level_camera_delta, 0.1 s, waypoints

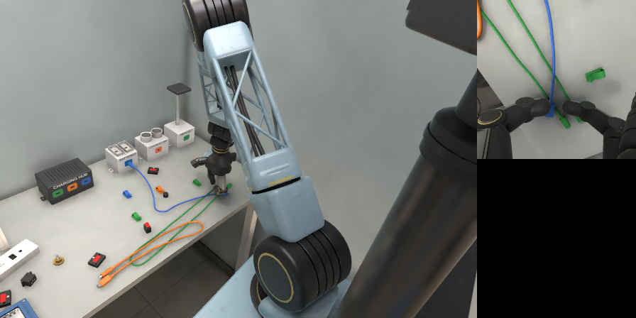R 12 833 975, -3 100 8, -40 -9 91, 17, tips 0 -21 157, 30 125 157, 0 19 160, -30 125 157. Base. Camera 879, 7 58 81, 99 -12 0

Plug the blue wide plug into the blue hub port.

R513505499490510496501t500500500i500500500m500499500r500500500 B501500500
